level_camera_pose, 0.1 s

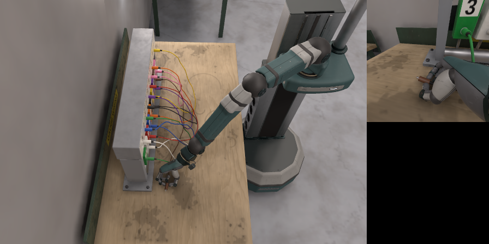R -75 1343 516, -10 75 -65, -99 -1 14, 5, tips 18 32 107, 18 60 108, 6 44 74. Base. Camera 1340, 0 84 54, 100 0 0
R481836379490575435401499514005t500500500i500500500m500500500 B500500500

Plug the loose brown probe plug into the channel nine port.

R481836379490575435401499514004t500497500i501494500
